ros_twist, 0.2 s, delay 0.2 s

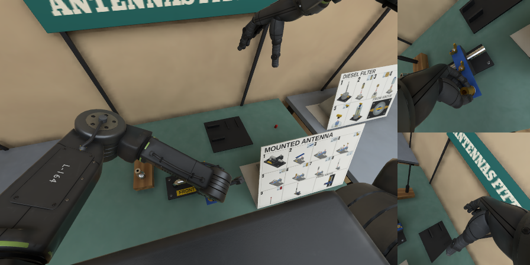R 440 -243 519, 0 1 -100, 91 42 0, 81, tips 13 -10 103, 18 89 104, 3 90 105, -11 90 102, -24 88 86. L 241 -97 118, -40 -10 -91, -88 -22 41, 16, tips 14 -24 104, 21 -51 105, 4 -54 105, -8 -33 50, -18 -33 44. Base. Head -14 55. Camera 123 -21 709, 56 -14 -82, -24 -97 0

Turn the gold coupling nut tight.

right_twist: {linear: {x: 0.000, y: 0.000, z: 0.000}, angular: {x: 0.00, y: 0.00, z: 0.00}}
right_gripper: {position: 0.081}
right_thumb: {thumb_x: 0.000, thumb_y: 0.000, thumb_z: 0.000}
right_index: {index_x: 0.000, index_y: 0.000, index_z: 0.000}
right_middle: {middle_x: 0.000, middle_y: 0.000, middle_z: 0.000}
right_ring: {ring_x: 0.000, ring_y: 0.000, ring_z: 0.000}
right_little: {little_x: 0.000, little_y: 0.000, little_z: 0.000}
left_twist: {linear: {x: -0.002, y: -0.005, z: -0.002}, angular: {x: 0.02, y: -0.01, z: -2.12}}
left_gripper: {position: 0.001}
left_thumb: {thumb_x: 0.000, thumb_y: 0.000, thumb_z: 0.000}
left_index: {index_x: 0.000, index_y: 0.000, index_z: 0.000}
left_middle: {middle_x: 0.000, middle_y: 0.000, middle_z: 0.000}
left_ring: {ring_x: 0.000, ring_y: 0.000, ring_z: 0.000}
left_little: {little_x: 0.000, little_y: 0.000, little_z: 0.000}
cmd_vel: {linear: {x: 0.000, y: 0.000}, angular: {z: 0.00}}
head: {pan: 0.00, tilt: 0.00}
